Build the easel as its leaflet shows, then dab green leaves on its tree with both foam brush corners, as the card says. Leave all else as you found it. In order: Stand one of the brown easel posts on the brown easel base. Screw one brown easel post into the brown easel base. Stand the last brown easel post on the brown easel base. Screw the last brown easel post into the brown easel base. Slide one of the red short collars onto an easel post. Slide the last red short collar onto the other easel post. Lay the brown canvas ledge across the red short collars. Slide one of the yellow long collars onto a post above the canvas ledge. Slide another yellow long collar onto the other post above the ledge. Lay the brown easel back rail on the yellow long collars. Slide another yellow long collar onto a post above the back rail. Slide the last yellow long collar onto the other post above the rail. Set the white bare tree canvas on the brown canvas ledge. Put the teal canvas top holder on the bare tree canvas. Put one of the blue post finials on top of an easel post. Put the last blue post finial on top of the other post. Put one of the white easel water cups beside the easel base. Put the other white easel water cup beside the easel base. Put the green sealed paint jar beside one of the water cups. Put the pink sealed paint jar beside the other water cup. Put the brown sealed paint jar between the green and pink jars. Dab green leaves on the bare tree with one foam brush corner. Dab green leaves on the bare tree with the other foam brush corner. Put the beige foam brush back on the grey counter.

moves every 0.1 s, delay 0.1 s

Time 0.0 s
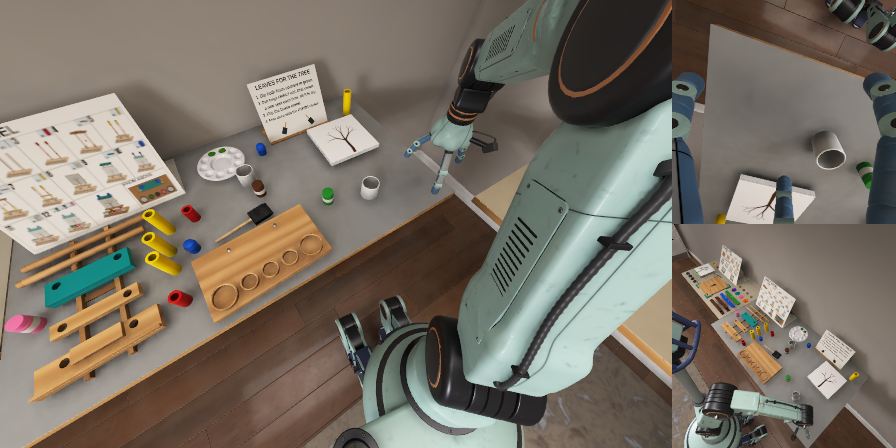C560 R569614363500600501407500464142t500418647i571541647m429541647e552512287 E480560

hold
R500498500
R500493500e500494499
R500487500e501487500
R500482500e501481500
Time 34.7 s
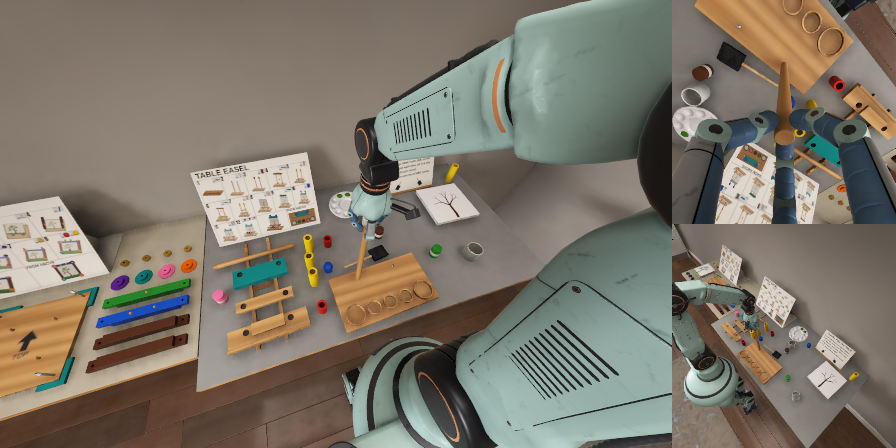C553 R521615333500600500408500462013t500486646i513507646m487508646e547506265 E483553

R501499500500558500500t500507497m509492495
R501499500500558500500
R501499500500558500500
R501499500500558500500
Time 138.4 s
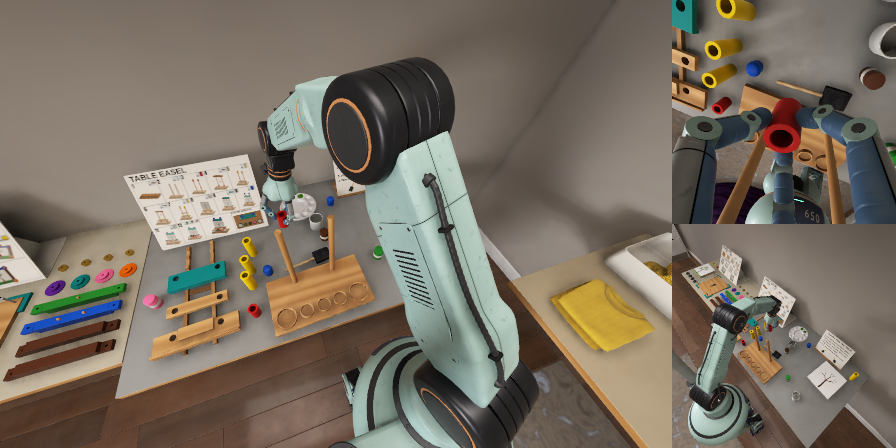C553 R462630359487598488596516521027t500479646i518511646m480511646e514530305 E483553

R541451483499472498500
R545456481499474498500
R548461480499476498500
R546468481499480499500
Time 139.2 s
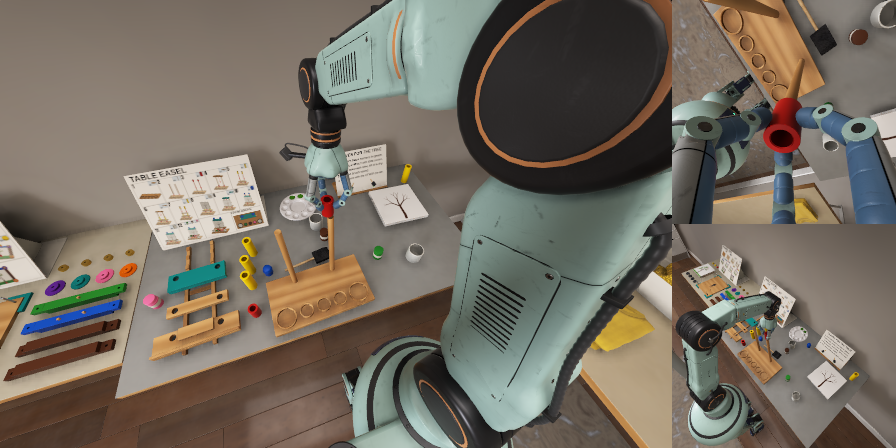C553 R496600344498599484565514575027t500479646i518511646m480511646e536511283 E483553

R503500499
R501500500500500499500
hold
R499501500
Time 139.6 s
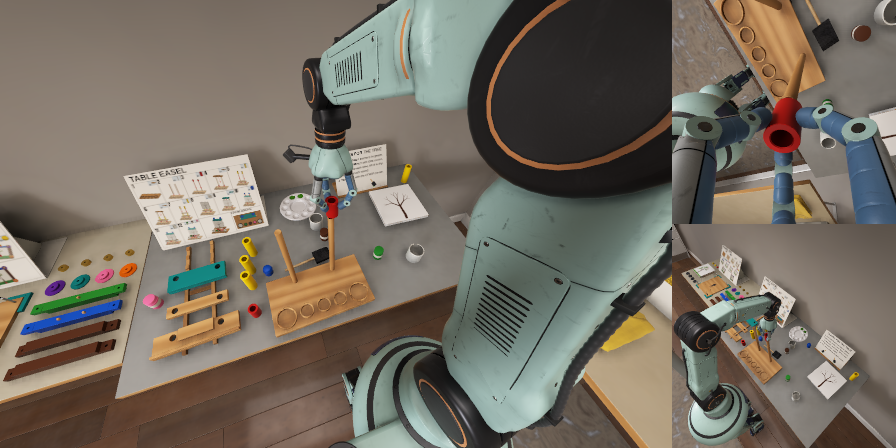C553 R498600343499599484563513576027t500479646i518511646m480511646e537511281 E483553

R499503500
R499504500501500501500
R499505499502500502500
R500505499
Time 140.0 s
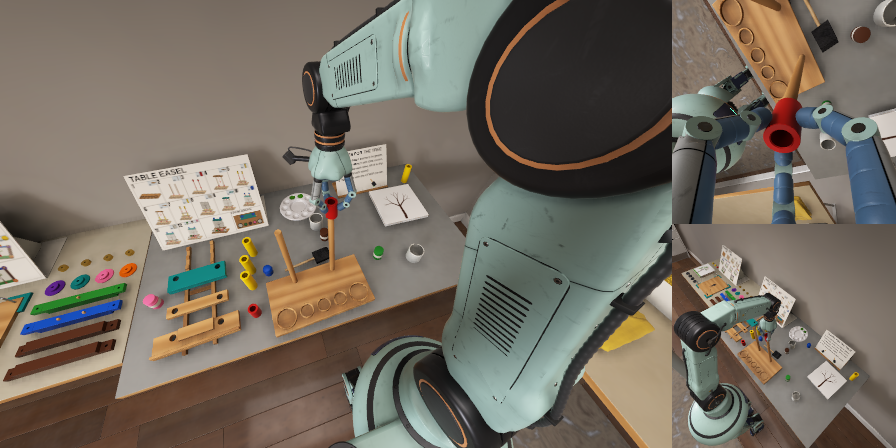C553 R498602343498599485563513576027t500479646i518511646m480511646e537511281 E483553

R500505499
R499506500
R500506500
R500505500
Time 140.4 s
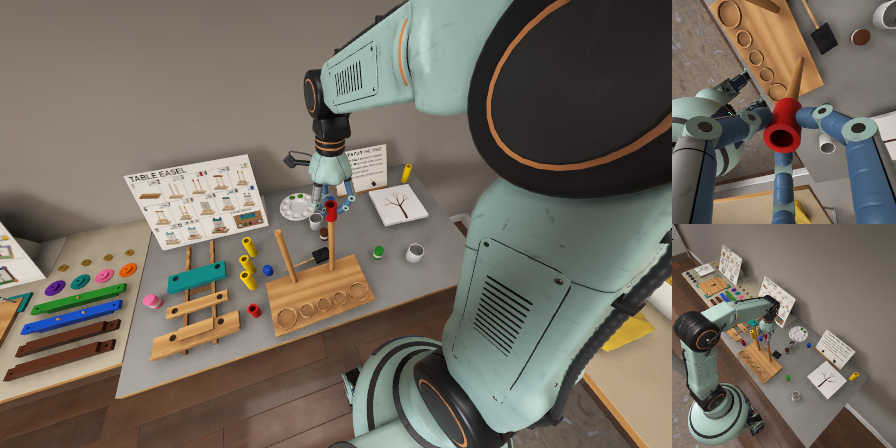C553 R498604343498599485563513576027t500479646i518511646m480511646e537511281 E483553

R500505500
R500505500
R500503500
hold
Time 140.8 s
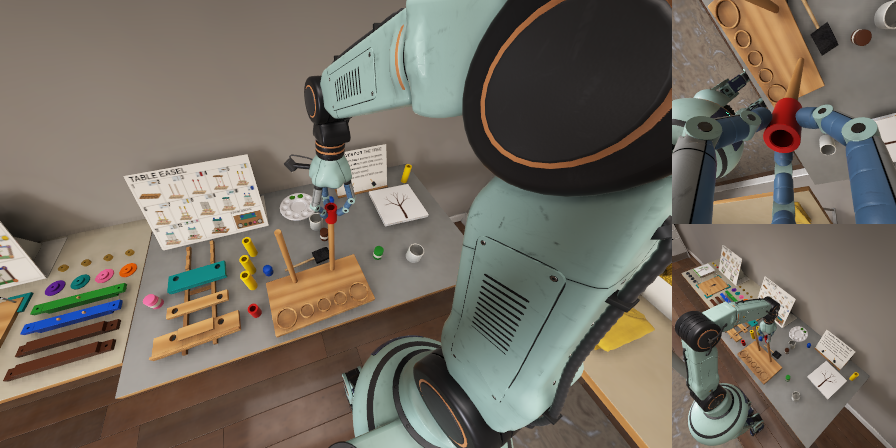C553 R498606343498599485563513576027t500479646i518511646m480511646e537511282 E483553

hold
R500510500t500506498i492494496
R500520500t500505498i493495496m509496496
R500525501t500504499i494495497m508497497
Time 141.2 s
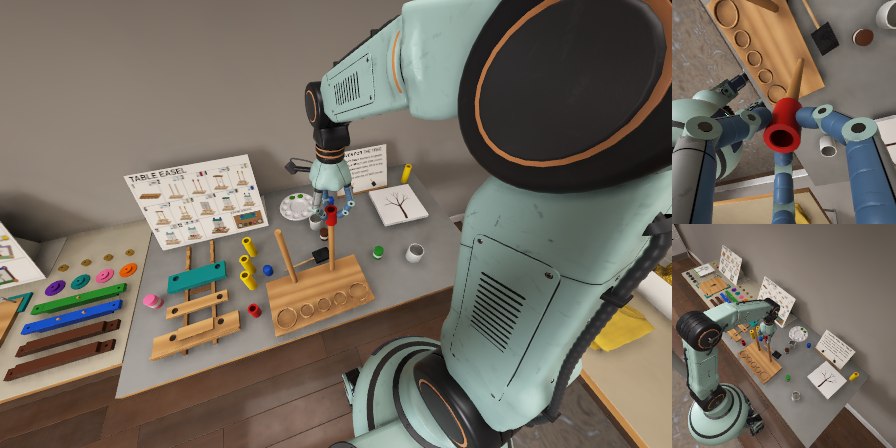C553 R498608343498599485563513576027t500479646i518511646m480511646e536511283 E483553

R500526500499500501500t500504499i495496498m507497497
R500518501494500502500t500503499i495497498m506497498
R500509502489500502500
R500506503485500503500m505497498
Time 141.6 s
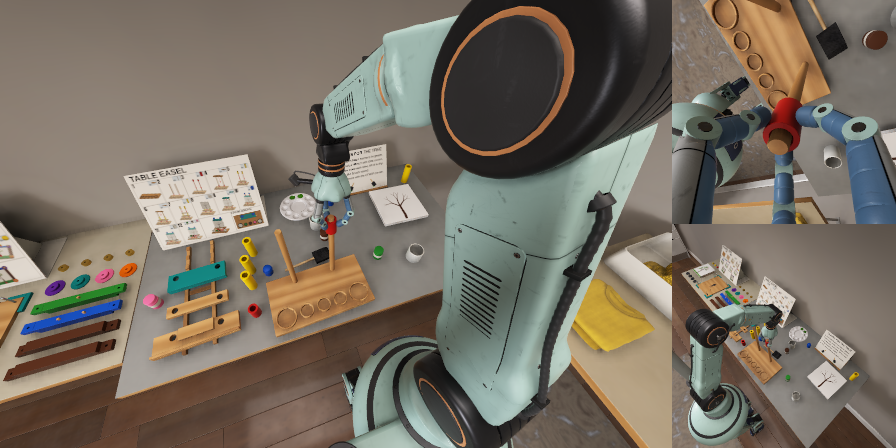C553 R498618343496598479563519575028t500478646i519510646m480511646e534514288 E483553

R500506503482500503500i495498498
R500507503481500503500i496498499
R499508502483500503500
R499511501488500502500
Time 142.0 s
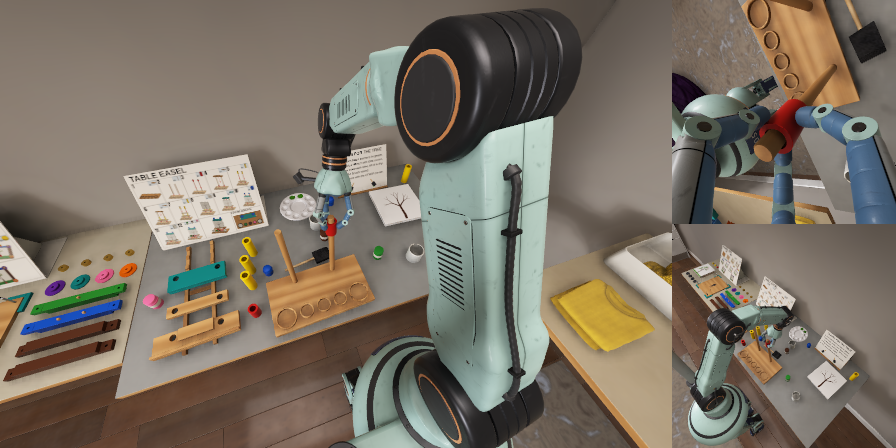C553 R497621344492589454562540568029t500477647i518510646m479511646e531521301 E483553

R500516501493500501500i496499499
R500528500496500501500
R500540500t500503499i498500500m504497499
R500548500
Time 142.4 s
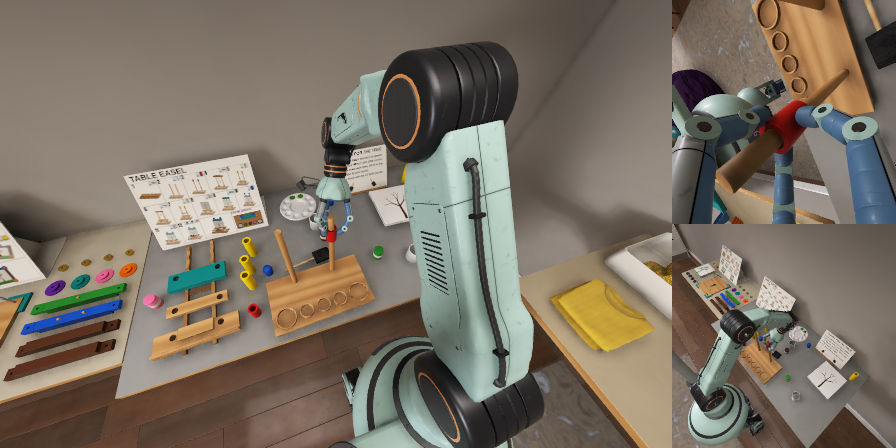C553 R497631344491584446561548563030t500477647i519510646m479512646e529528311 E483553

R499550499t500504498m505496497
R499552499t500505498i497499499m506496497
R500551500i496499498
R500552500
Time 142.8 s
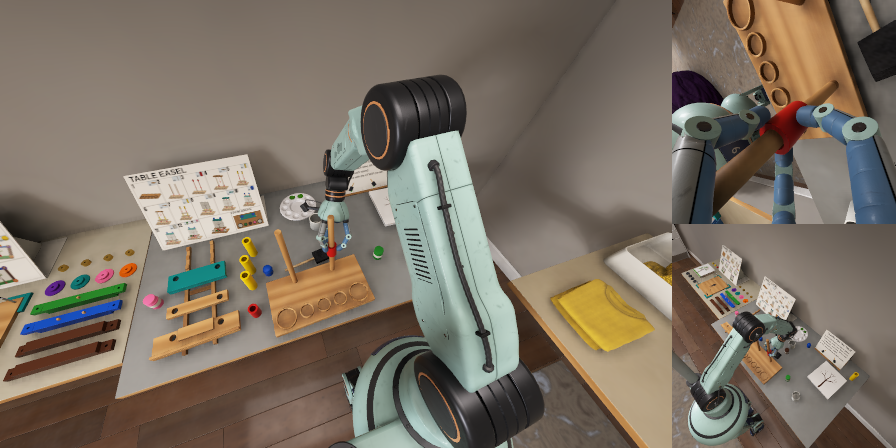C553 R497653344491583445561548563030t500477647i519511646m479512646e525538320 E483553

R500550500i496499499
R500545499
R500538499
R500527500
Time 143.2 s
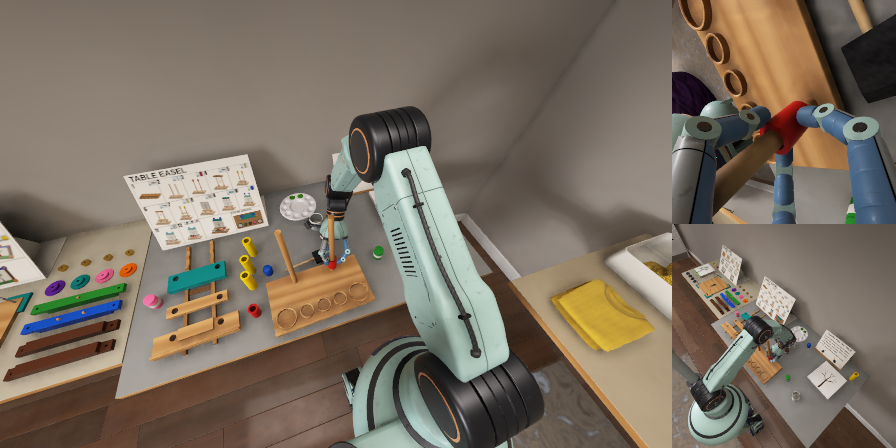C553 R497672344491583445561548563030t500478646i519511646m479512646e522552329 E483553

R500518500
hold
R500502500
hold
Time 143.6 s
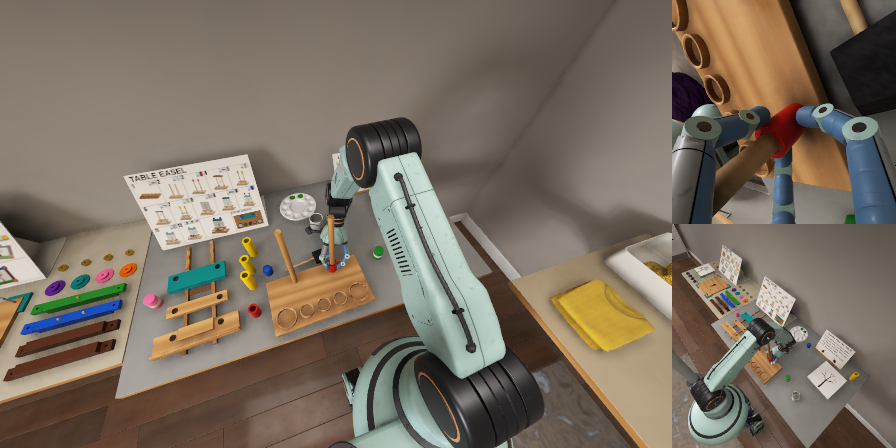C553 R497681344491584446561548563030t500477647i519510646m478512646e521558332 E483553

hold
Rt500502499i498500499m503498499
Rt500501500i500501500m501500500
R499500500t500498500i502501500m498501500
Rt500496500i504502500m496502500
Rt500496500i504502500m497502500
Rt500497500i504502500
Rt500498500i503502500m501500500
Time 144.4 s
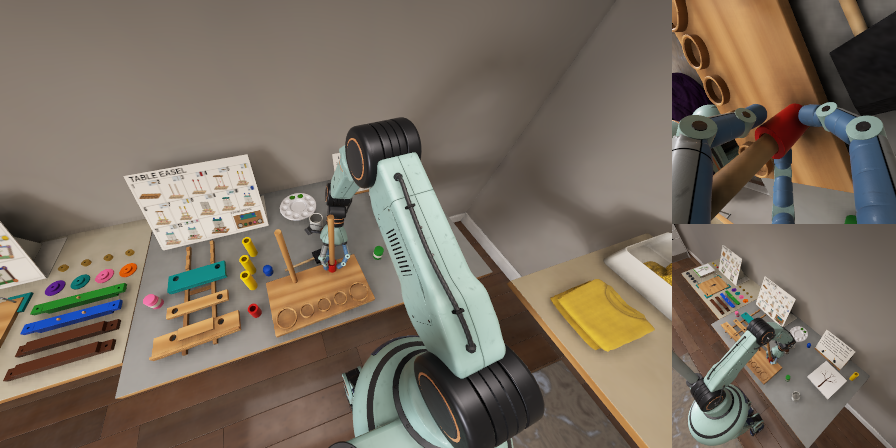C553 R497681344491584446561548563037t500473647i522512646m475513646e521558332 E483553

Rm501500500
hold
hold
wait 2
R500490500t500497500i503502501m498502501
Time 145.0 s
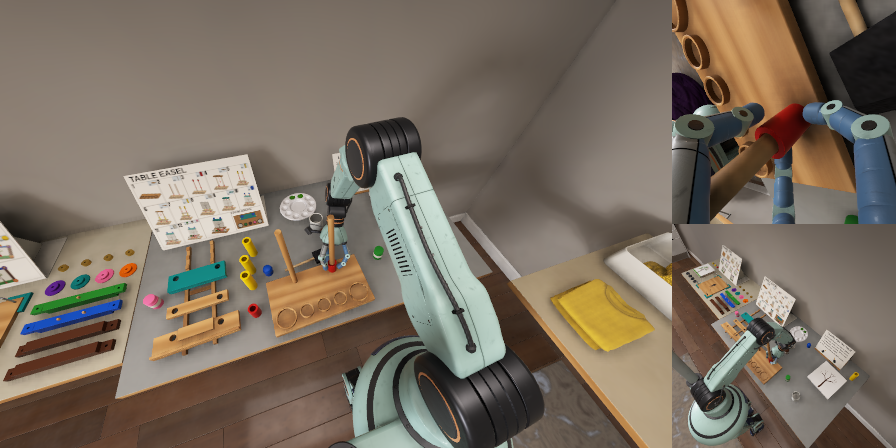C553 R497681344491584446561548563041t500471647i525514646m475514646e521558332 E483553

R500479500
R501472499i502502500m498502500
R500471501
R495476509502497500500
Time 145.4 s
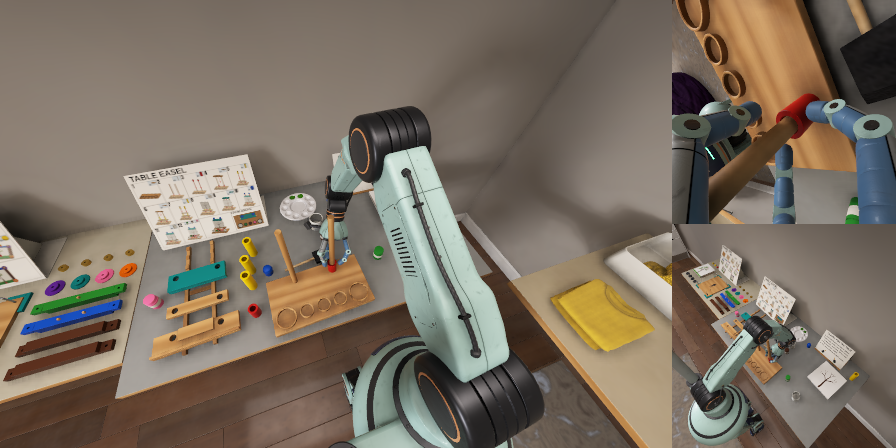C553 R497671344491584446561547564046t500468647i527516647m473516647e522552329 E483553

R490484516504493500500
R478489524506489499500
R465491527508487500500
R452493516510484501500
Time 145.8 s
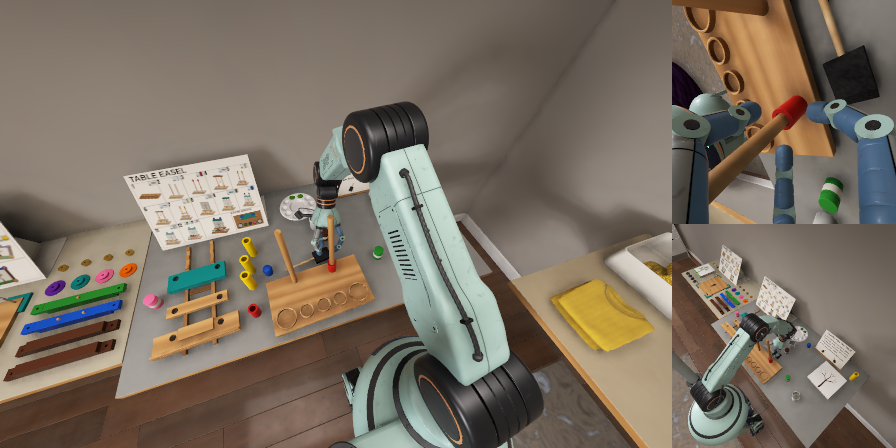C553 R490664352497588452552542574047t500468647i527516646m473516646e519549326 E483553

R444493501512482502500
R440494487513480503500
R441495476513479503500
R446495467514478505500
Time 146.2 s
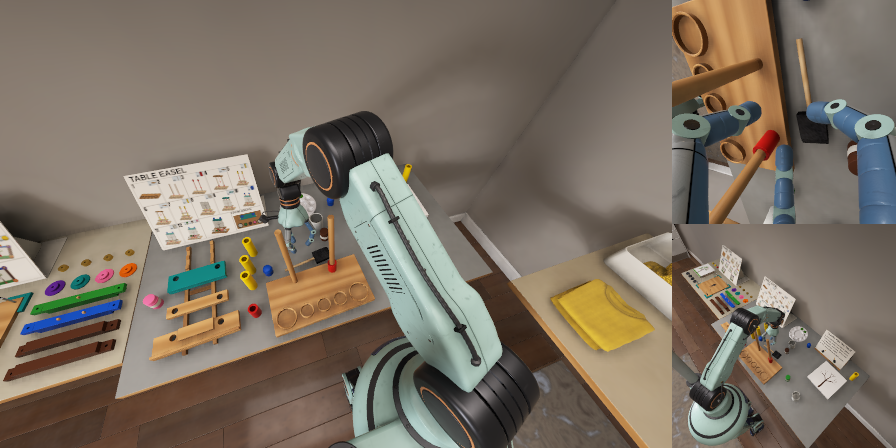C553 R466662351506595469527529592047t500468647i527516646m473516646e506550319 E483553

R452497458514477506500
R461500449513476506500
R470504444511476507500
R475509441509479507500
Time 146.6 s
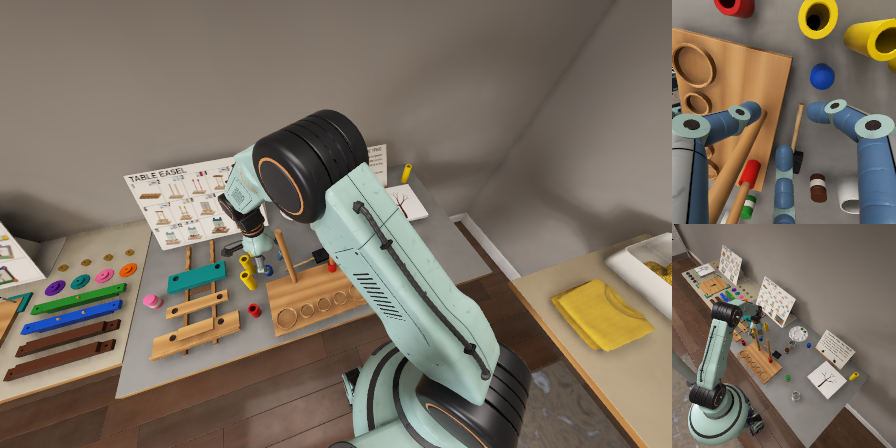C553 R446661332505599491491510599047t500468647i527516646m473516646e495542302 E483553

R477514442507483505500
R480521452503490503500
R485527464501496501500
R491525480
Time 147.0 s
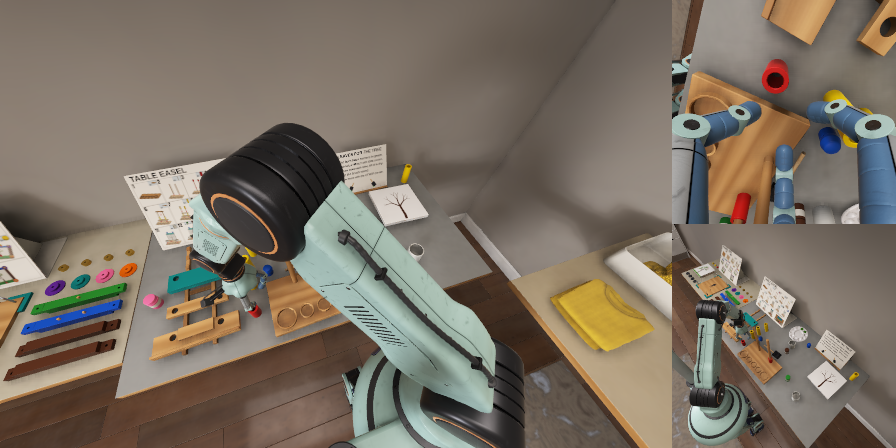C553 R436669309500600500470500595047t500468647i527516646m473516646e488539289 E483553

R497520491
R500511497
hold
R500500501
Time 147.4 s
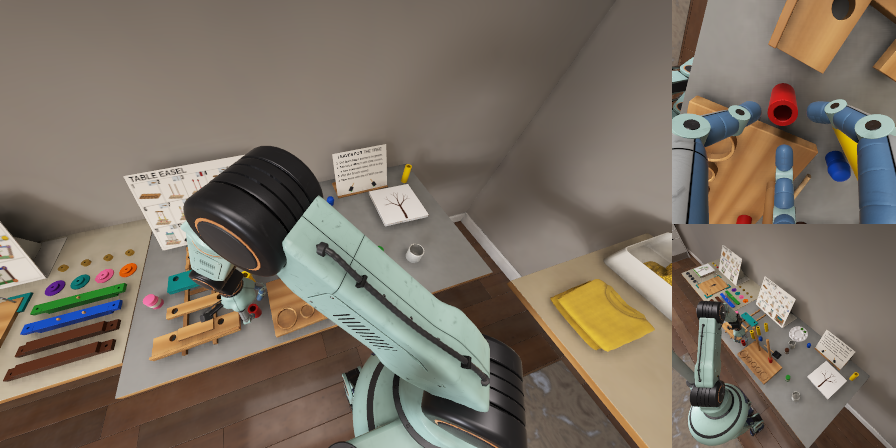C553 R435676305500600500469500595047t500468647i527516646m473516646e483544287 E483553

hold
hold
hold
R498507497
R497515495499501500500
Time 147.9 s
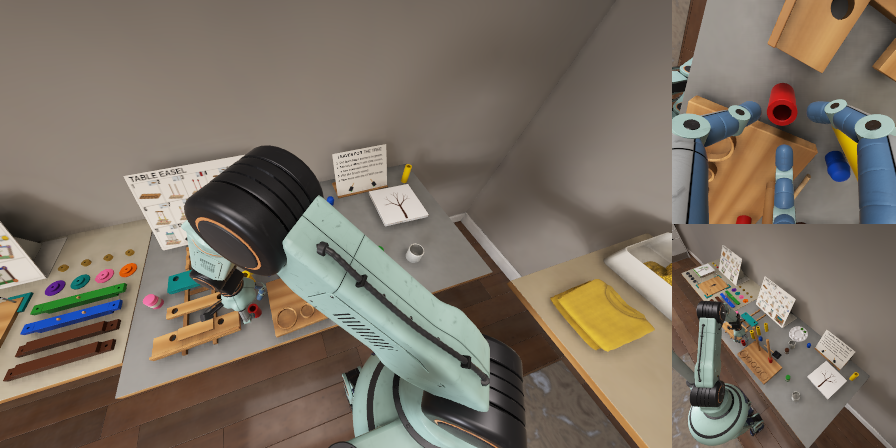C553 R435676305500600500470500595047t500468647i527516646m473516646e483544287 E483553

R498519497
R499517499
R500511500
hold
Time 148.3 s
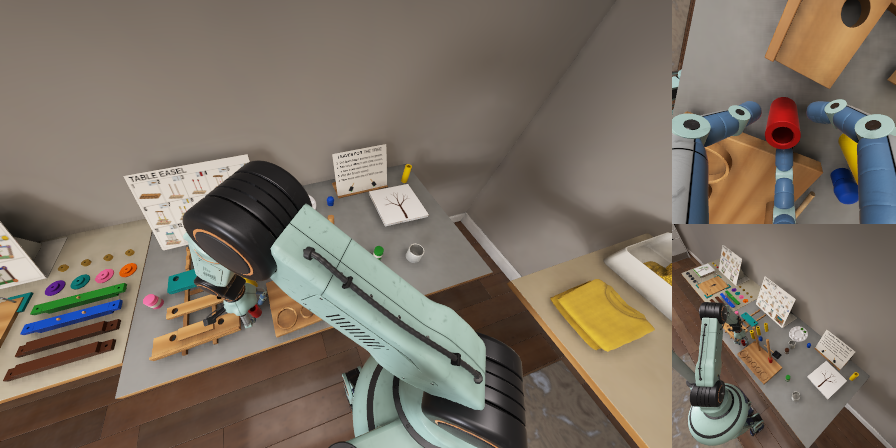C553 R434684304500600499470501596047t500468647i527516646m473516646e480549288 E483553

hold
hold
Rt500506500i496498500m504497500
hold
Rt500506500i496498500
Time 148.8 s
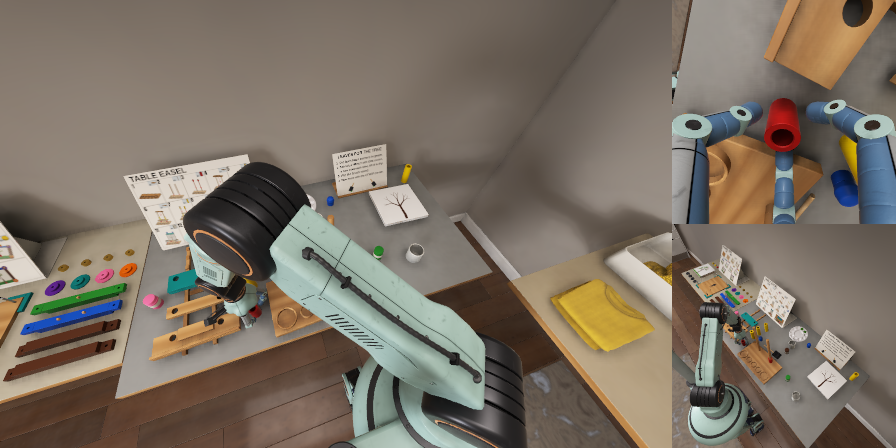C553 R434684304500600499470501595043t500471647i526515646m475515646e479550288 E483553

Rt500506500i496497500m504498500
Rt500506500i496497500m504498500
Rt500506500m504498500
Rt500506500i496498500m504498500
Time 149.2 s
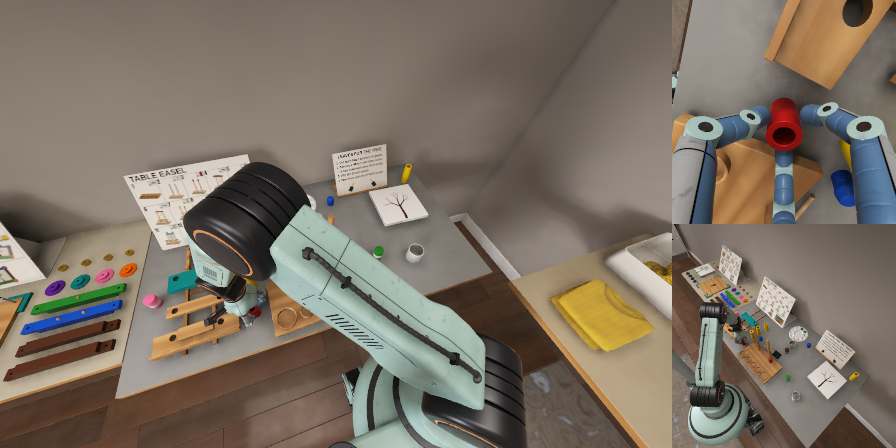C553 R434684304500600499470501595032t500478647i522513646m478513647e479549288 E483553

Rt500501500i496498500m500499500
Rt500503499i497498499m503498499
Rt500506497i494496497m508495497
Rt500509496i492495496m511494495
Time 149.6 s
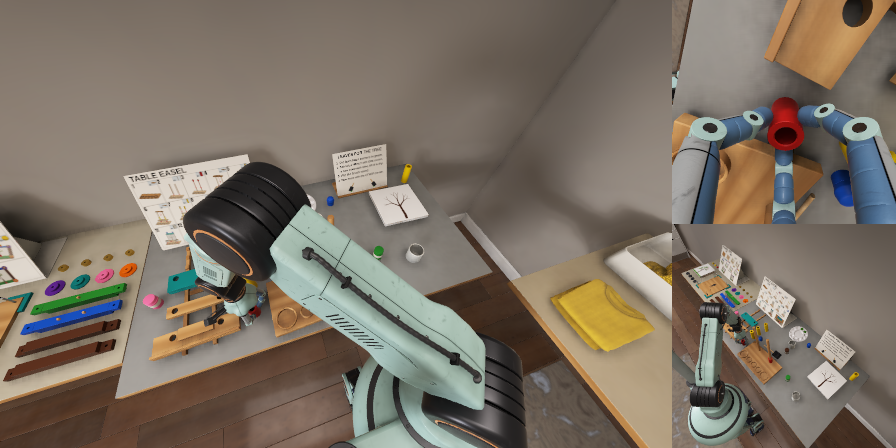C553 R434684304500600499470501595028t500480647i519511647m479512647e479549288 E483553

Rt500507497i493496497m508495496
R500496500
R500488500
R500483499
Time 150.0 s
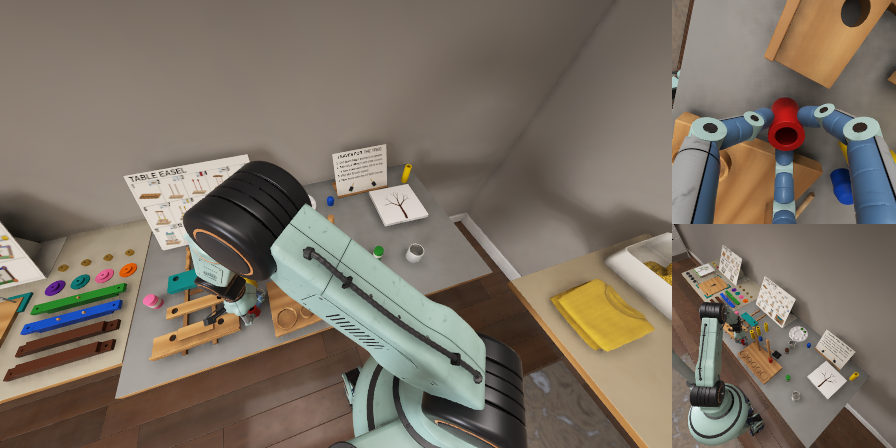C553 R434683304500600499470501595026t500481647i519511646m480512646e480549288 E483553

R500483499
R500488500
Rt500507497i492495496m508495496
hold
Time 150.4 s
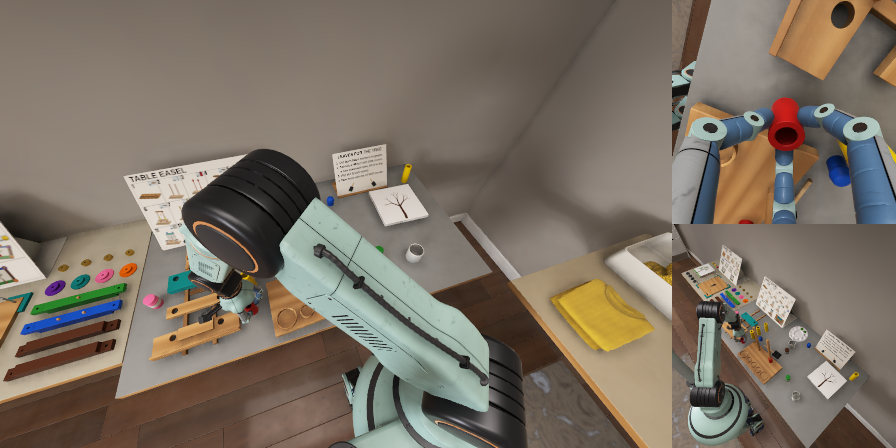C553 R434677304500600500470500595026t500481647i519511646m480512646e482544287 E483553

Rm509495496
hold
R501494500
R501484501
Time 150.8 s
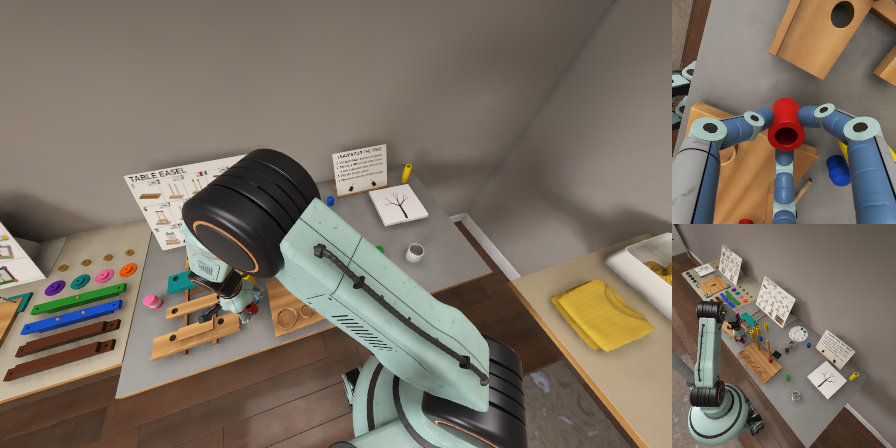C553 R434676304500600499470501595026t500481647i519511646m481512646e482544287 E483553

R503470503
R507457506
R510447509500503500500i491495496m509494496
R513440512500508500500t500508496i490495495m510493495
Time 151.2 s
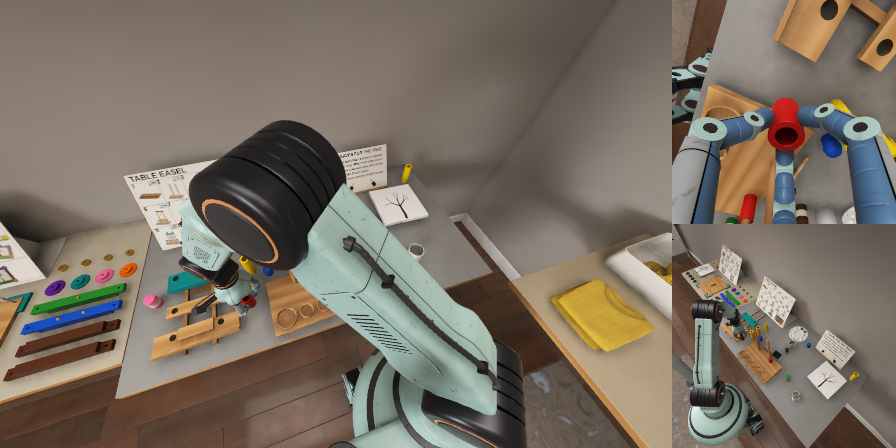C553 R436661306500600500471500596026t500481647i519511646m481512646e489536285 E483553

R515437513499512500500t500509496
R515437513499514500500
R515437514499515500500i490494496
R516437514499516500500
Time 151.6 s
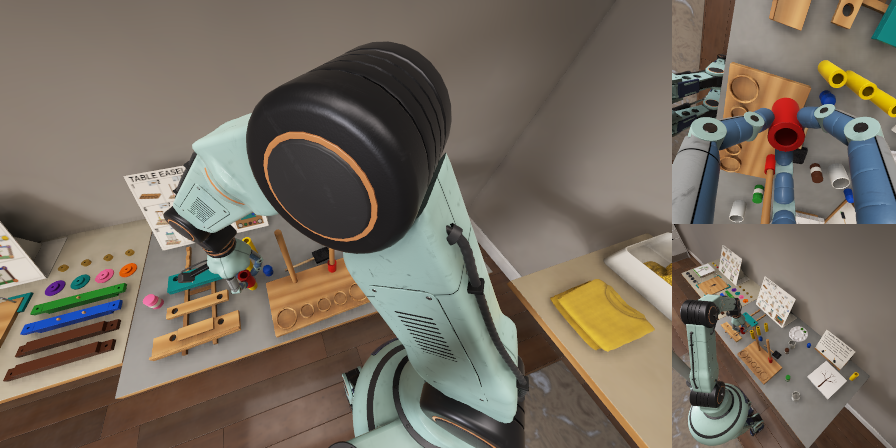C553 R442633311498600499489501599026t500482646i519511646m480512646e505522281 E483553

R521439518500516500500
R527445524500515500500
R532455527500512500500
R534467527500507500500
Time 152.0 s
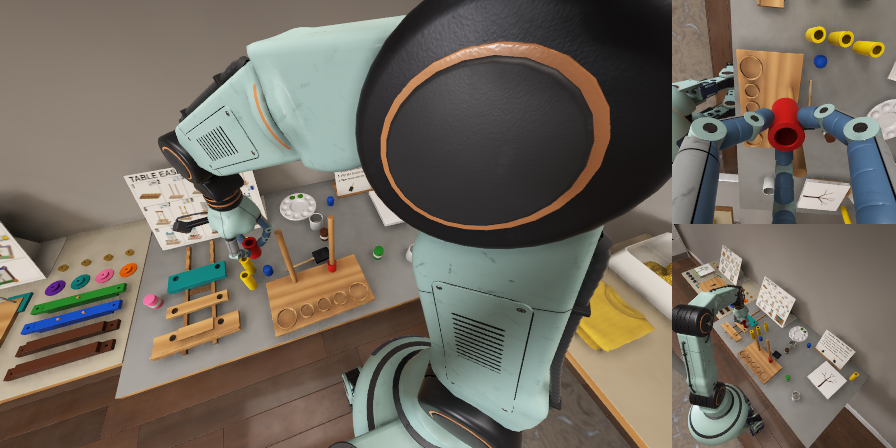C553 R453608320496600499511501599026t500482646i519511646m480512646e521513277 E483553

R529479524
R521490518500501499500
R512498511
R505500504
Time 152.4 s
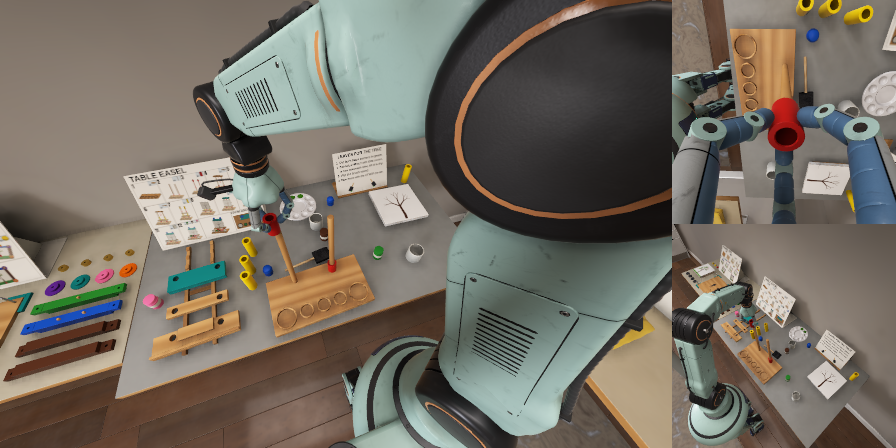C553 R464600329496600499516502599026t500482646i519511646m480512646e529511276 E483553

hold
hold
hold
R500502500
R500504500
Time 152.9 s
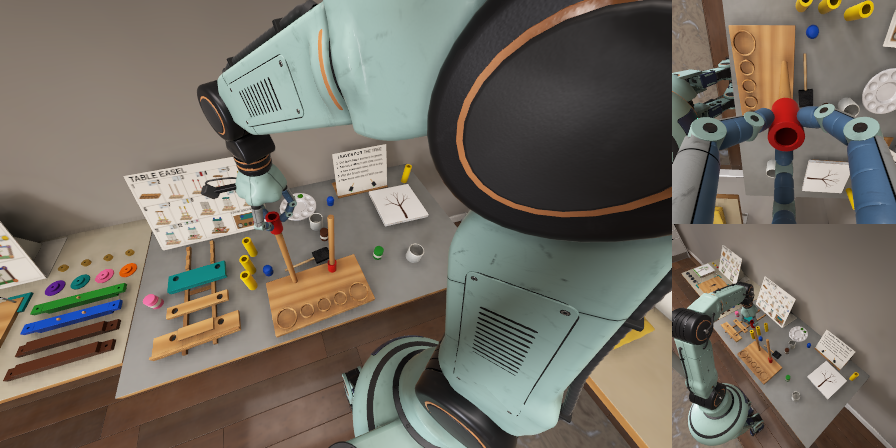C553 R465600330497600499516501599026t500482646i519511646m480512646e529511276 E483553

R500505500
R501505500500500501500
R501505500
R500505500
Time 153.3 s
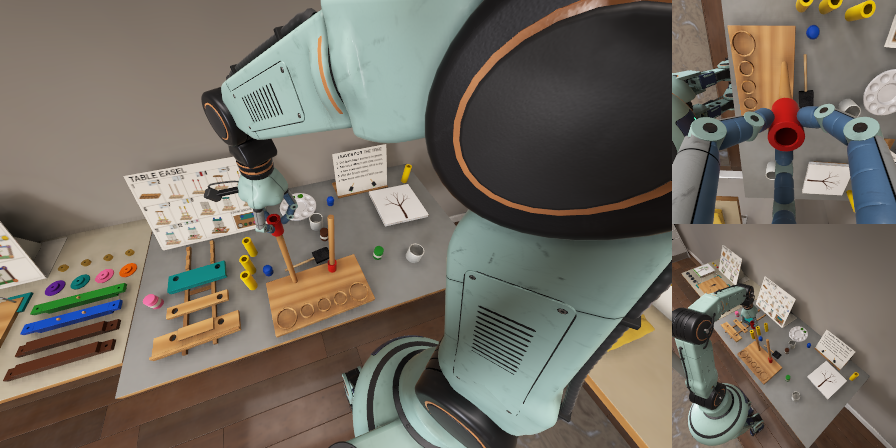C553 R465602330496600499516501599026t500482646i519511646m480512646e529511277 E483553

R500506500
R500506500
R500506500
R500505500
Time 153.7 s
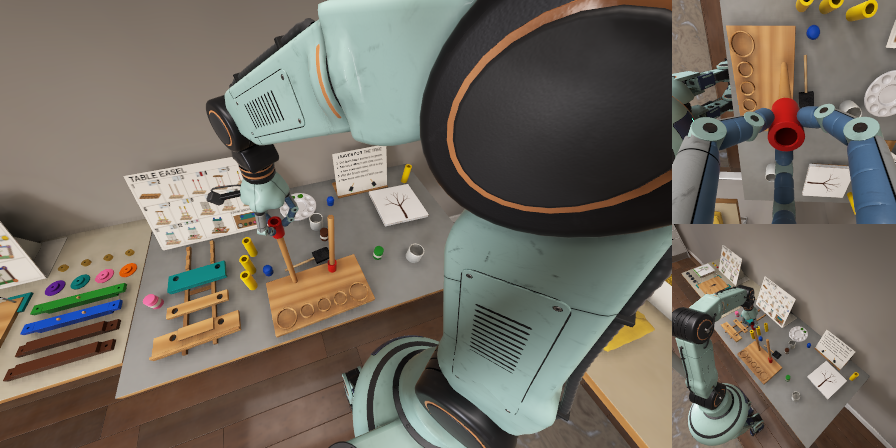C553 R465605330496600499516501599026t500482646i519511646m480512646e529511277 E483553

hold
hold
R500510500
R500521500t500507497i492495496m509495496
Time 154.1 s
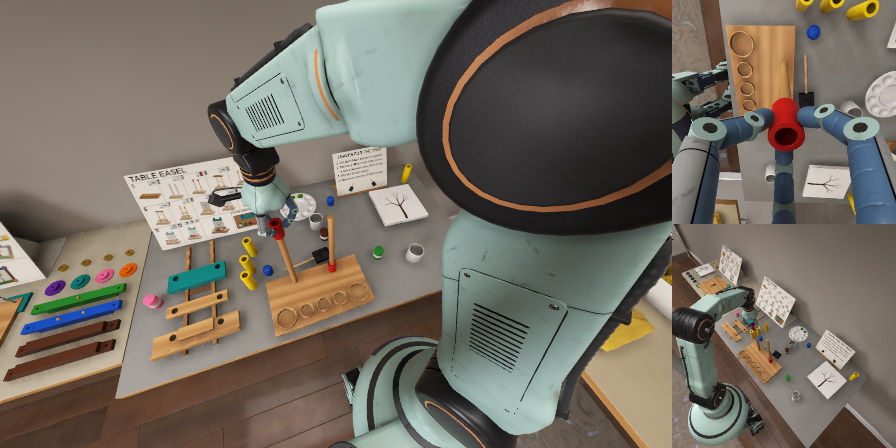C553 R465606330496600499516501599026t500482646i519511646m480512646e528511277 E483553

R499526500t500506497m508495497
R500525500499500500500t500505498i493496497m507496498
R499516501494499498500i494496498m506496498
R499507502488499496500i495497498
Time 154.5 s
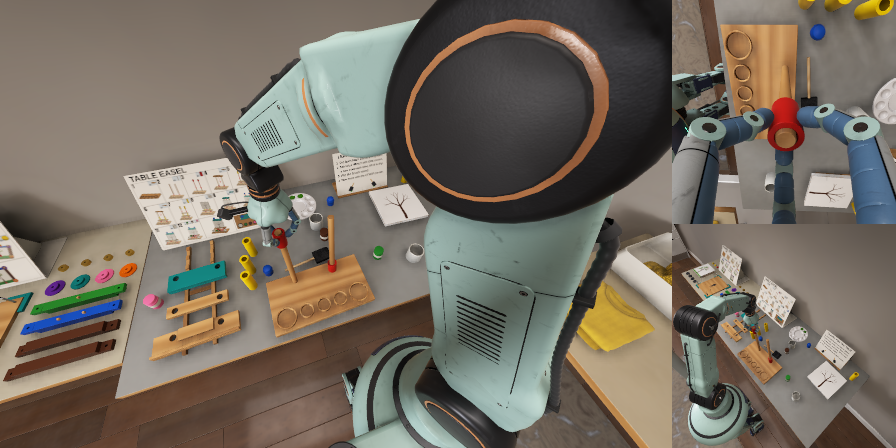C553 R465617330497600497516503599026t500481646i519511646m480512646e525513280 E483553

R499505503484500494500t500505498
R498505502482500493500m506496498
R498505502481499493500m505496498
R498505502481499493500
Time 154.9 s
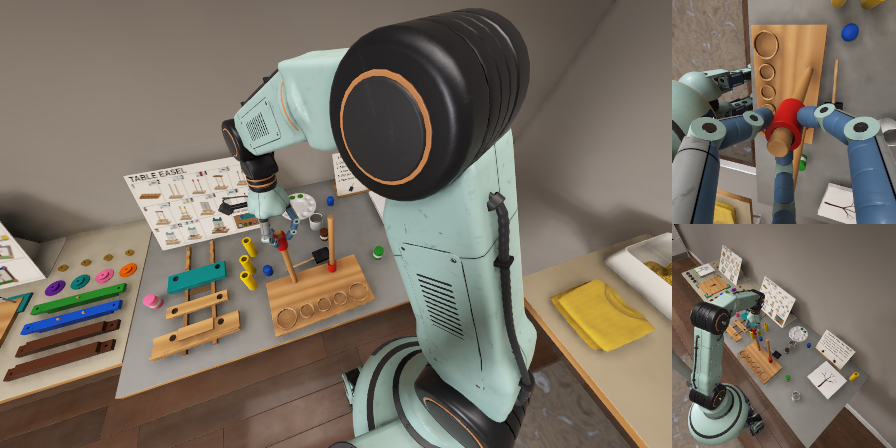C553 R464619330506596473516525595027t500481647i519511646m480512647e517520290 E483553

R498506502481499493500i496497498
R499507502482499493500t500505498
R499509501486500495500i496497499m507497497
R499514501491500497500i495499499
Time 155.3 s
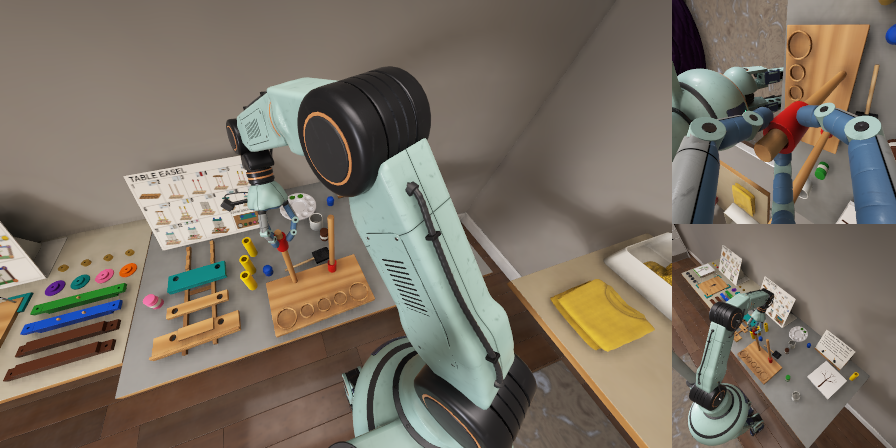C553 R464621330516585449518548586028t500480647i520510645m478511647e509532302 E483553

R500526500
R501539500
R500548500
R500552500i495500499m508498498
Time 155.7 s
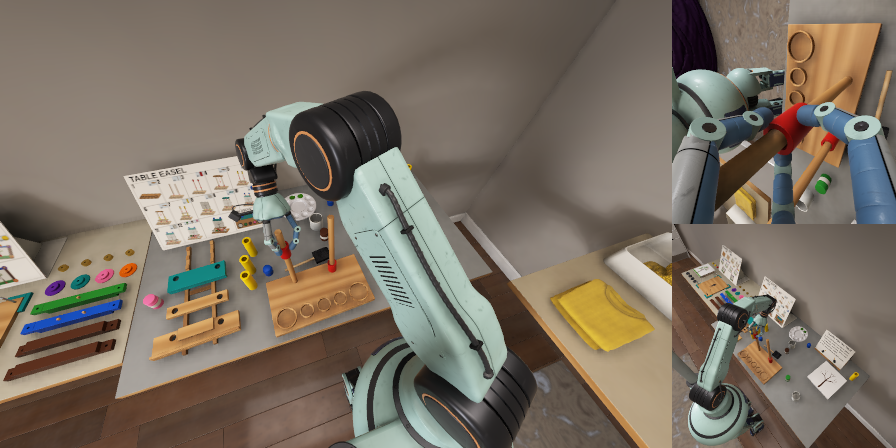C553 R464634330517582445519552583029t500480647i520510646m478511647e504539308 E483553

R500553500500500500500
R500553500
R500553501i494499498m509498497
R501552501
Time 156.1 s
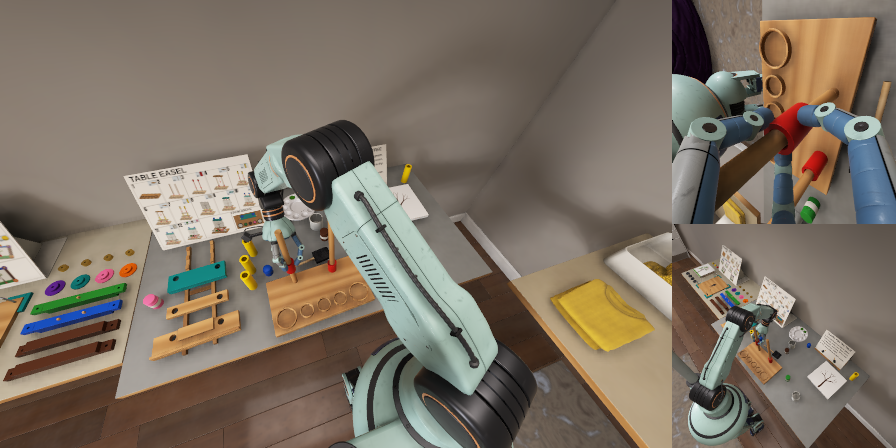C553 R464658330518581445519552583029t500481647i520511646m478512647e499551315 E483553

R501546500
R500540500
R500529500
R500518501
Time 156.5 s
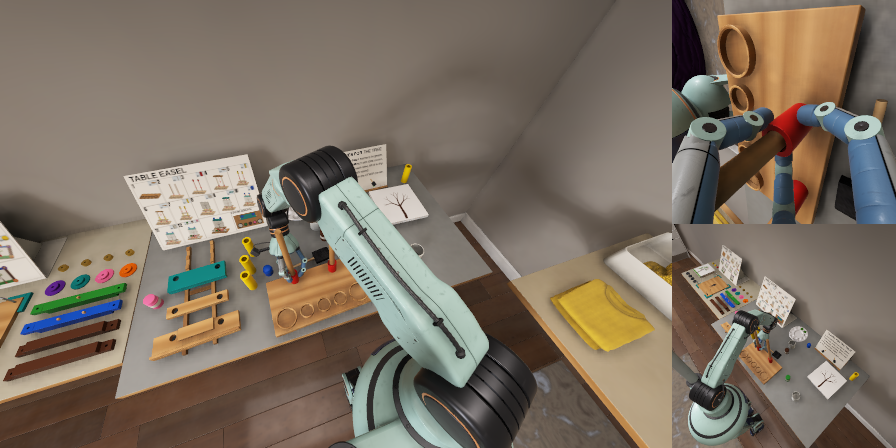C553 R464676330518581445519552583029t500481647i520510646m478512647e495564320 E483553

R500508501t500503499i494501499m507497498
Ri496502500m507498498
Ri495502500
Rt500505498m508497497
R500500500i494501499
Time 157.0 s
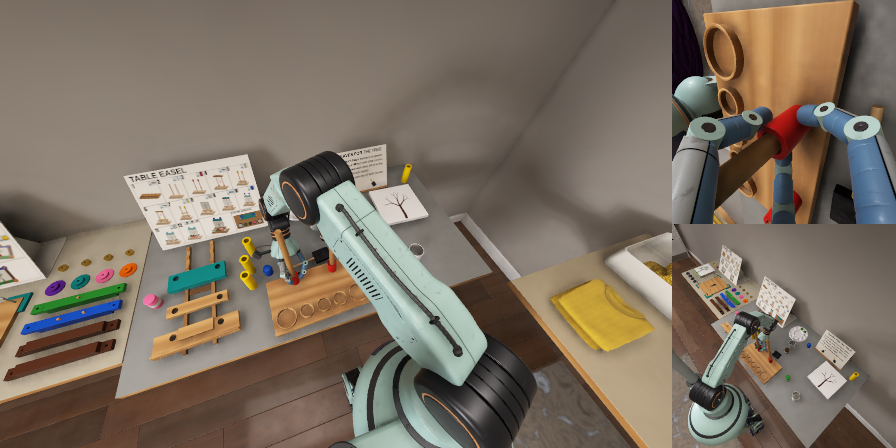C553 R464680331517582445519552583029t500479647i520510646m478512647e494567321 E483553

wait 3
Rt500504499i495501499m507498498
Rt500502499i498500499m503499499
Rt500499500i501500500m499500500
Rt500497500i503502500m498501500
Rt500495500i504503500m496503500
Rt500492499i506504500m495504499
Rt500494499i502502500m498502499
Rt500497500m501500500
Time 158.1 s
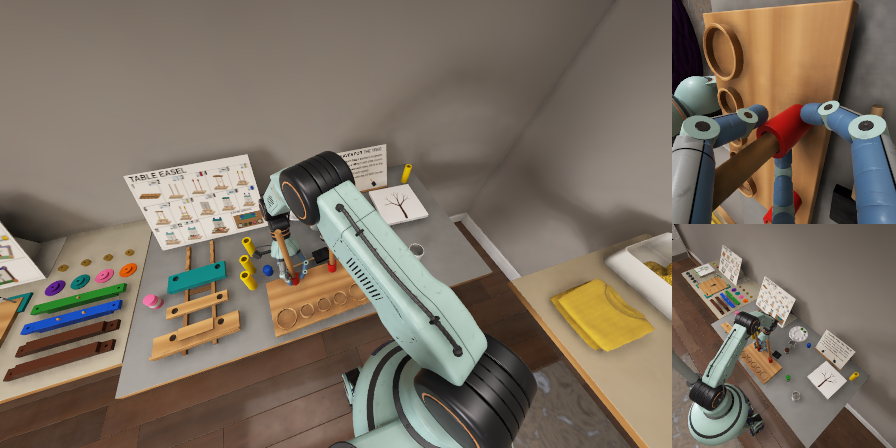C553 R464681331517582445519552583039t500474647i524513646m474514647e494567320 E483553

hold
Rt500501500
hold
hold
R497492503t500491500i508505500m492505500
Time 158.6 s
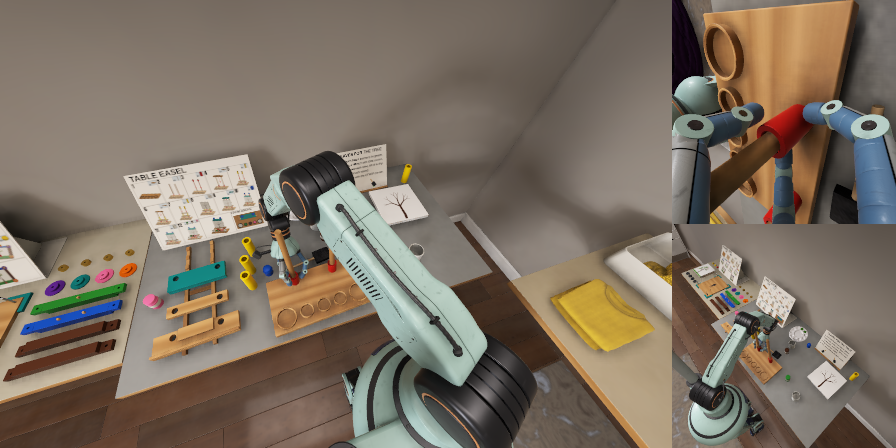C553 R464680331517582445519552583041t500471647i525514646m475514647e494567320 E483553

R494482506t500479500i519511500m482511500
R491474508t500470500i526516500m474515500
R487470509500498501500
R480469505502492505500
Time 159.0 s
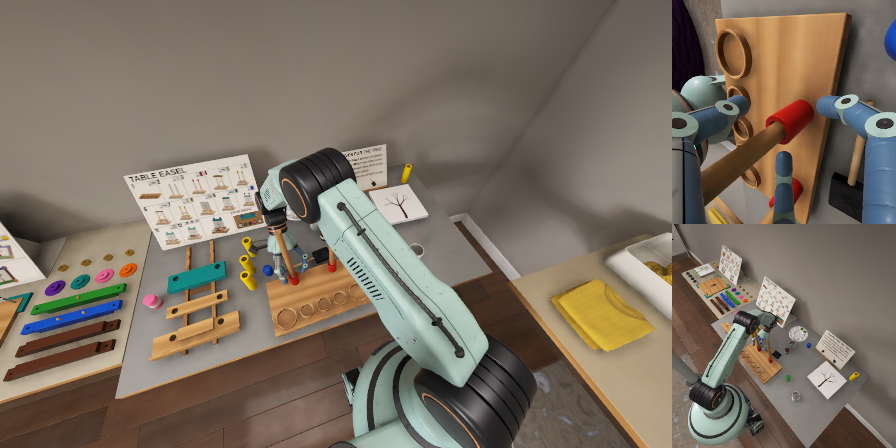C553 R461673333517582445519552583078t500452647i540523647m460523647e494565319 E483553

R472469499503486510500
R463474488504482513500
R457481478505479513500i501500500
R456488471506477513500
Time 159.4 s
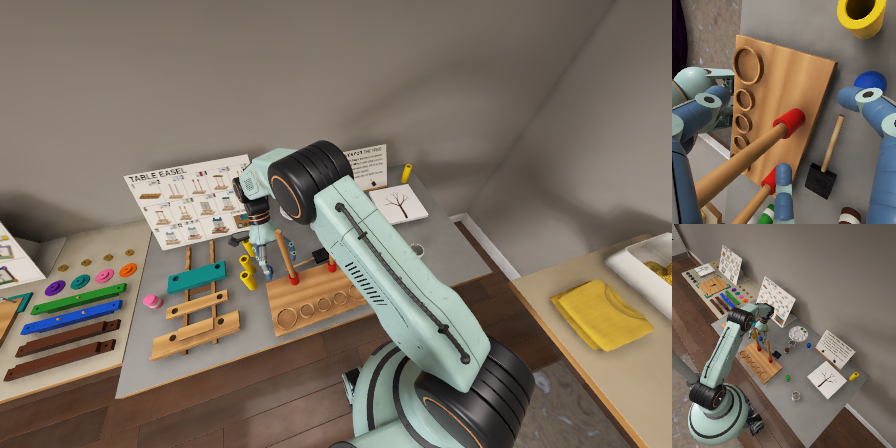C553 R452662333516585450501550587103t500440647i551530646m448530647e492558313 E483553

R457494468506477514500
R459498466506476513500
R461500466506476512500
R462503465507476511500
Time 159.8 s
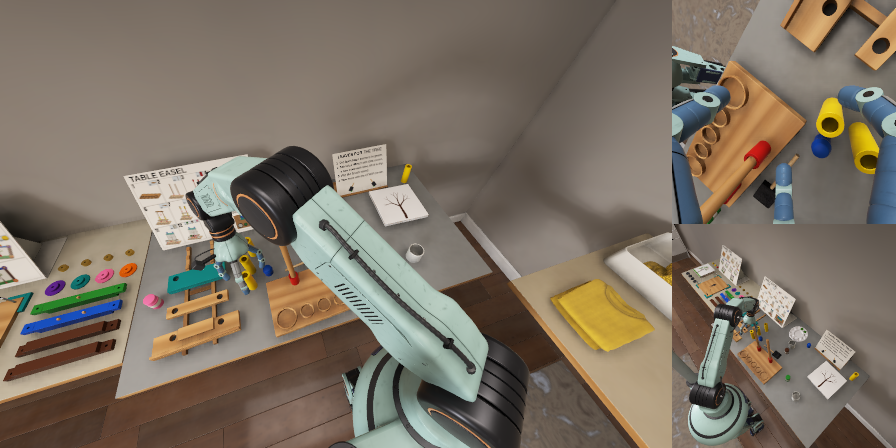C553 R430657318513593466456536582104t500440647i552530646m448530647e484553300 E483553

R463504464507476510500
R464506463507475510500
R465508463507475509500
R465513463508475508500
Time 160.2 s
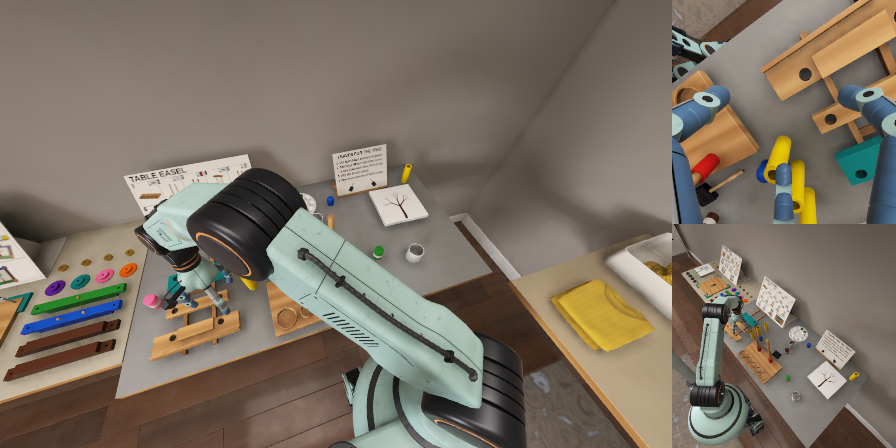C553 R414659303509598480424519562104t500440647i552530646m448530647e477553288 E483553

R465519464508476507500
R472525470507478506500
R478528478506481505500
R487525487505486504500
